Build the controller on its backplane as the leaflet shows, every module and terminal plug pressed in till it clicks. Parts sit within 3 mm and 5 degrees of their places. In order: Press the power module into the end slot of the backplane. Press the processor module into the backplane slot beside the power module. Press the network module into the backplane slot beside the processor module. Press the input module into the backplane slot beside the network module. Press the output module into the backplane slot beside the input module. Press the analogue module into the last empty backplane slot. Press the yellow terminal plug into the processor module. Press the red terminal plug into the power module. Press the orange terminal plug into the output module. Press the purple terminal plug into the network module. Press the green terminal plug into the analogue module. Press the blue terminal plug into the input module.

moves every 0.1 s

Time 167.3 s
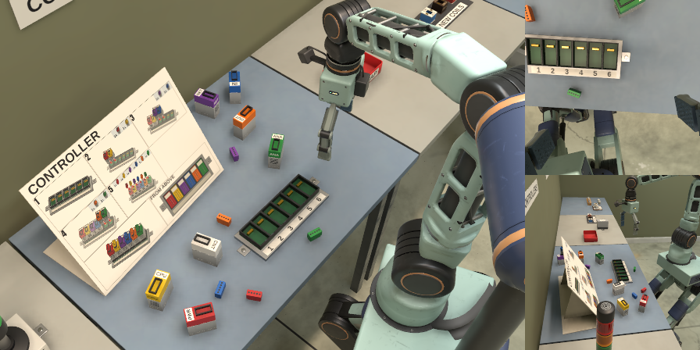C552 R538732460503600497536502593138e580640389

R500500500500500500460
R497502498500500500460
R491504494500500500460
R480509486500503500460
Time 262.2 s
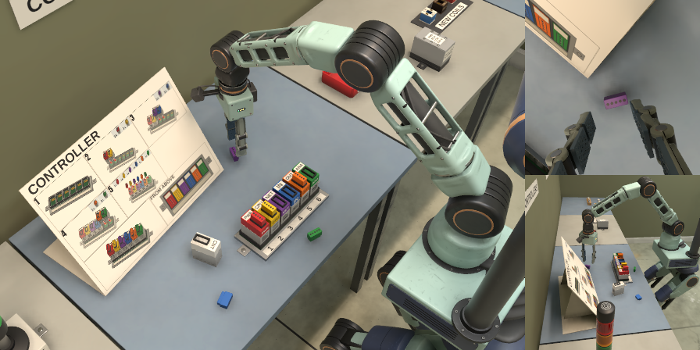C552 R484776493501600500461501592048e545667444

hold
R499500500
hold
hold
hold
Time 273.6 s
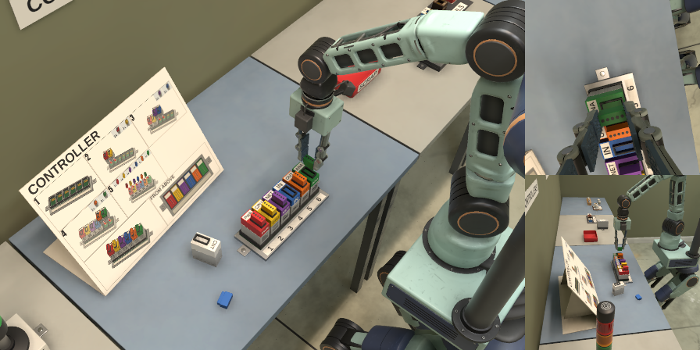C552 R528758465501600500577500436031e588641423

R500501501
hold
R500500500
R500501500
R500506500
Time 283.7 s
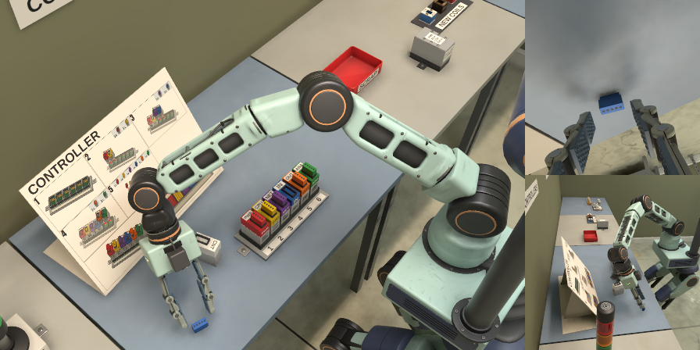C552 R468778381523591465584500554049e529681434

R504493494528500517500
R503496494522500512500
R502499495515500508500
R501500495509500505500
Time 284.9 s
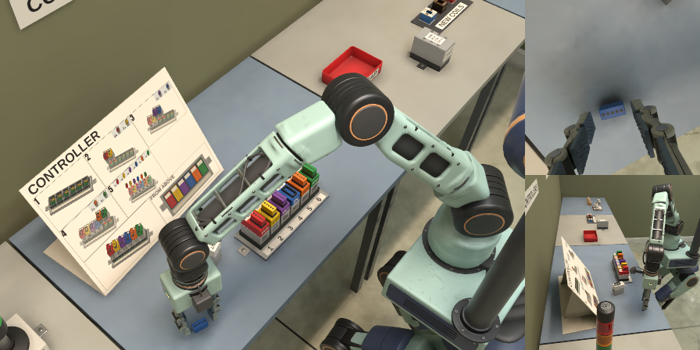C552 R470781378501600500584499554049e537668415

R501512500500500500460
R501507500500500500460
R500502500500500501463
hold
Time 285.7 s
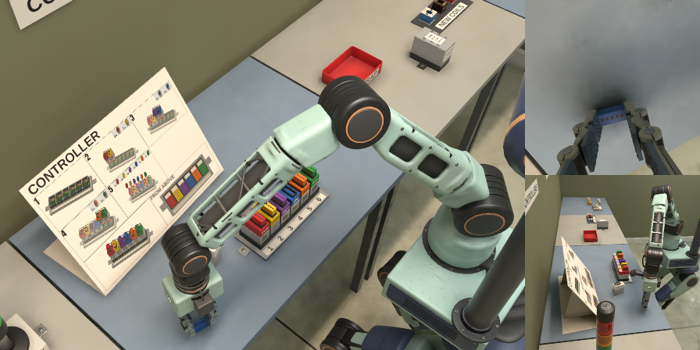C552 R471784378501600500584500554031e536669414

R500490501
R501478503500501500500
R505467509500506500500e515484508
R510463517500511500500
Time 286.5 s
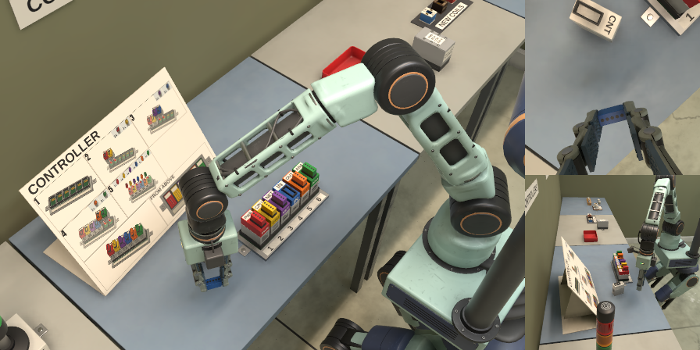C552 R479763394500600500596500527031e553654421

R524485542500522499500
R524488543500523499500
R525490543501523499500
R526491542501523499500
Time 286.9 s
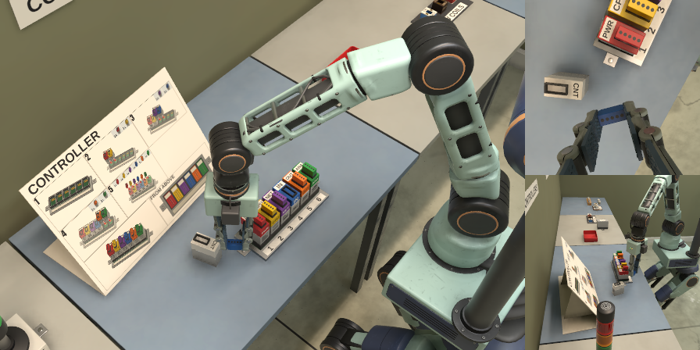C552 R489758413500600499600500493031e566647424

R526492542500523500500
R526492542500523500500
R528493540501521499500
R530494539501520499500
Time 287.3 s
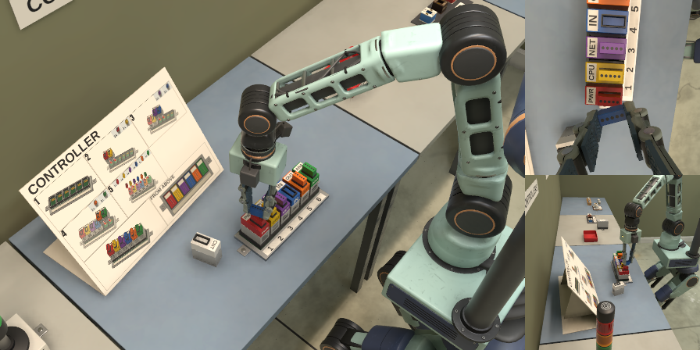C552 R499755429500600499593500464031e578643424

R532498539500519499500
R531503537500517499500
R525507531501512499500
R517509523501507499500
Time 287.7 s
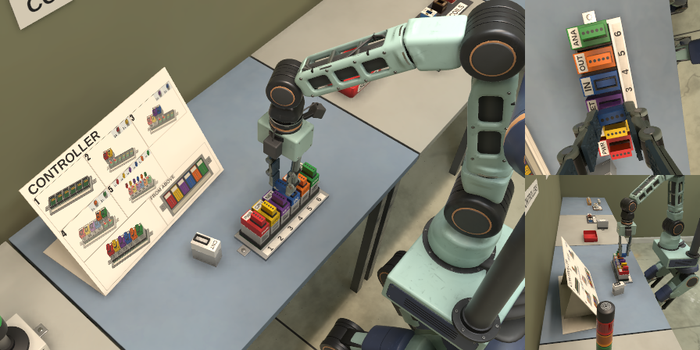C552 R513755446501600499579499439031e585641424

R510509514501504500500
R506508509
R502504504
hold
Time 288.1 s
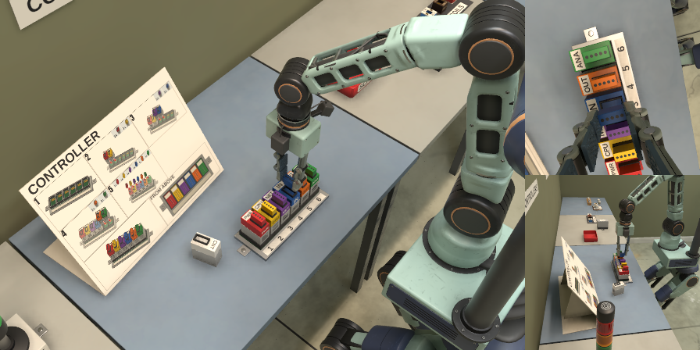C552 R516758451500600500577500436031e585641425

hold
hold
R501506500
R501511500
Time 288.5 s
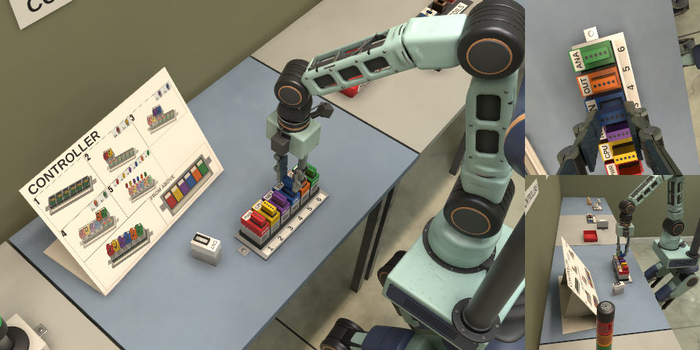C552 R516760451501600500577500436031e585642425

R501512500
R500511500
R500510500
R500511500
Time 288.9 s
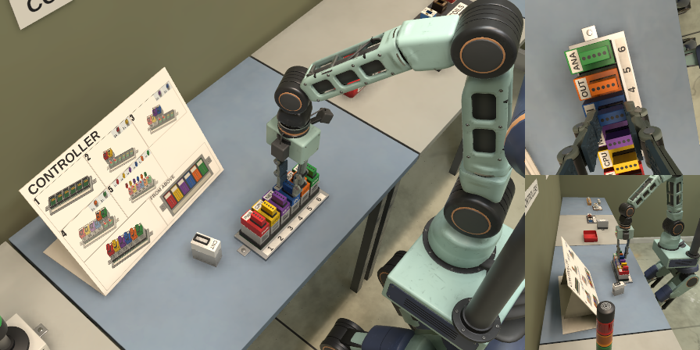C552 R516763451500600500577500436031e582642426

R500515500
R500517500
R501514500
R501513499
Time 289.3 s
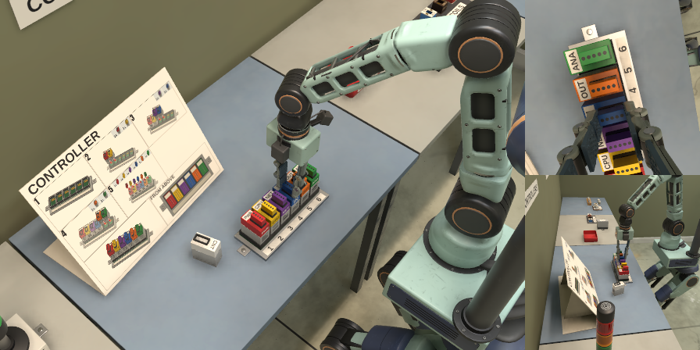C552 R516765451500600500577500436031e581642427

R501507499
R501501499
R501500499
hold
hold
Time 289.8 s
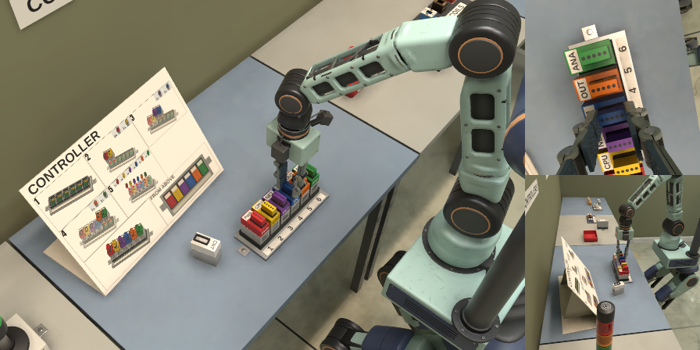C552 R516765451500600500577500436031e582642427

R501500499499500500513
hold
R500499500
hold
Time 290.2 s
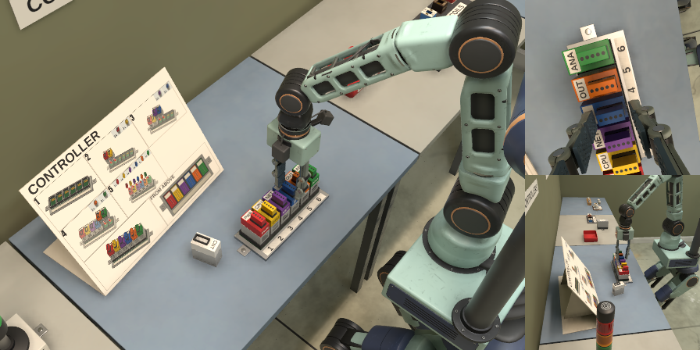C552 R516765451500600500577500436044e582642427

R500493500
R500481500
R502467499500500500540
R505456496500500500540
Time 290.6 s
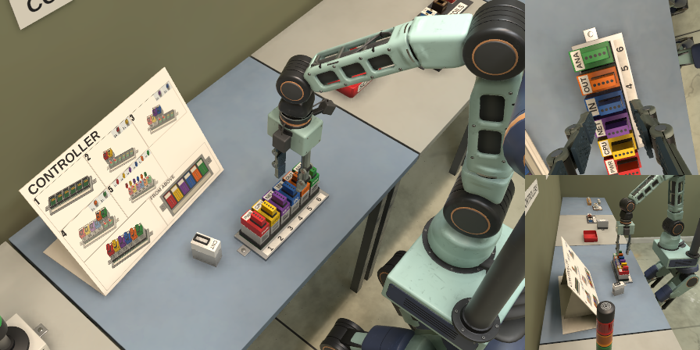C552 R517754451500600500577500436052e587641424

R508456493500500500540
R509464492500499499540
R508475493500499499540
R505483495500500500540
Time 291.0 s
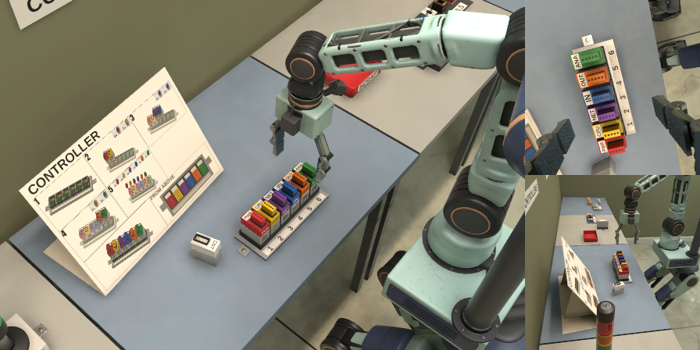C552 R520740448500600500577500437106e597639418

R503491496499500500540
R501497498
R501500500500500499500
hold
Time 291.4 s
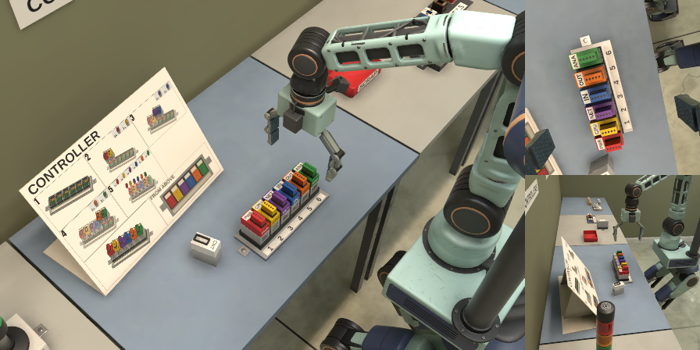C552 R521738447500600500577500437138e598639417

hold
hold
hold
hold
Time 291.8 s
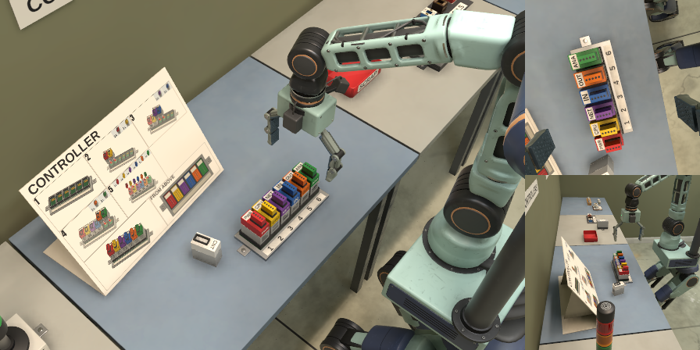C552 R521739447500600500577500437138e598639418

hold
hold
hold
hold
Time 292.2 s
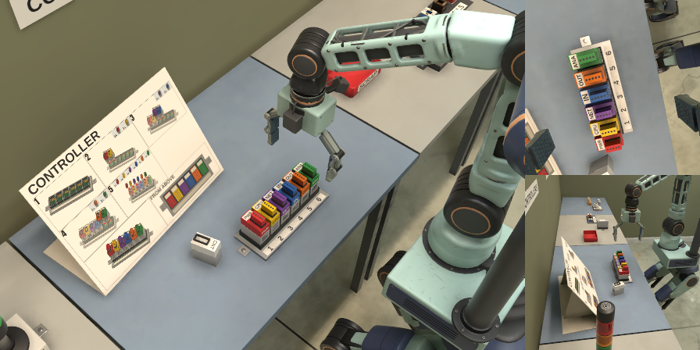C552 R521739447500600500577500437138e598639418

done
